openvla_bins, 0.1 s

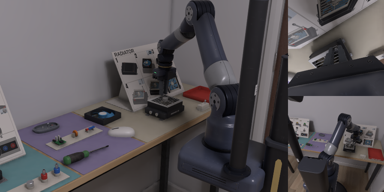R 94 -19 1859, -4 94 34, 80 -17 57, 15. Base. Camera 692, 3 -94 -34

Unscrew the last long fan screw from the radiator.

128 128 128 126 171 143 36 128 128 128
